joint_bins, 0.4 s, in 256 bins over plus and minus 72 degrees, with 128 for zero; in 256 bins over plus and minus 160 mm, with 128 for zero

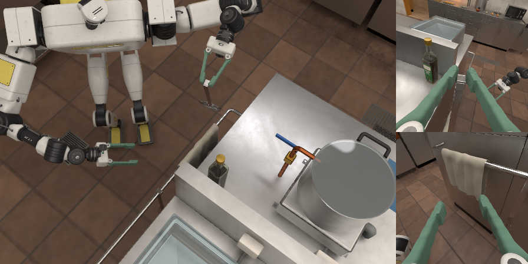R joints 92 25 -66 93 -47 12 -133, 560 89 823, -8 91 -41, 100 10 2, 68. L joints 116 99 -28 128 -56 22 -64, 508 414 1257, 80 -48 -35, -51 -86 1, 17. Torso joints 294. Camera 1295 249 2390, -46 8 -88, 13 99 2

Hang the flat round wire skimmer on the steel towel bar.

151 124 131 128 109 135 143 93 121 119 120 136 142 127 124 0 128
